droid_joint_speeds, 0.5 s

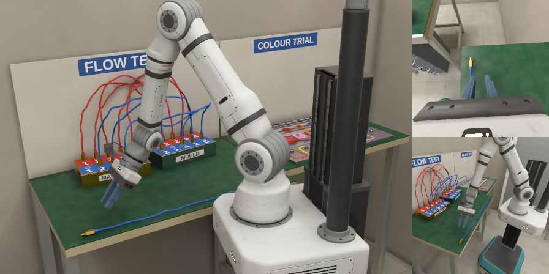R joints 46 31 133 97 33 23, 450 -236 872, 59 16 -79, 30 -95 3, 21. Torso joints 501. Base. Camera 451 1033 1532, -22 -91 -35, -97 24 -2

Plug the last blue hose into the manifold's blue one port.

[-0.13, 0.02, 0.09, 0.33, 0.06, -0.18, 0.81, 0.000, 0.000, 0.000, 0.000]
